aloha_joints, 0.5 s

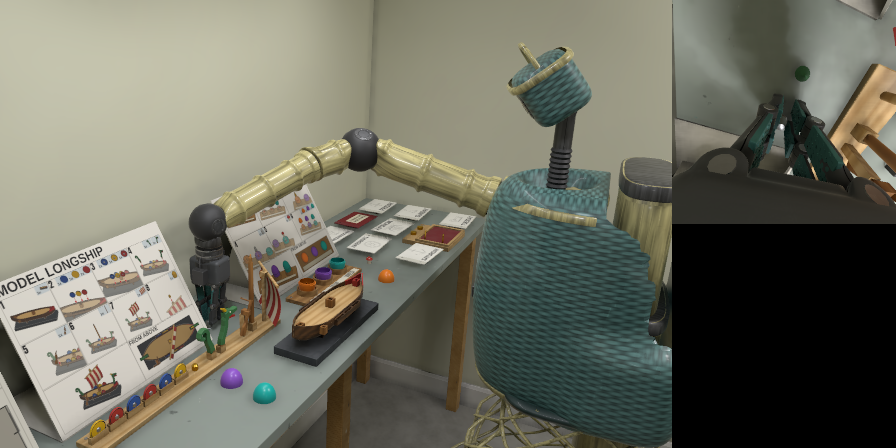R joints 107 -2 68 73 114 75 -20, 774 254 32, 0 0 -100, -100 4 0, 13. Torso joints 480. Base. Camera -34 1442 756, 36 -87 -33, -92 -39 2
[1.876, -0.037, 1.194, 1.266, 1.991, 1.313, -0.345, 0.12, 0.480, 0.000, 0.000, 0.000]

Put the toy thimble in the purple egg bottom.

[1.914, -0.030, 1.223, 1.260, 2.017, 1.357, -0.353, 0.09, 0.480, 0.000, 0.000, 0.000]
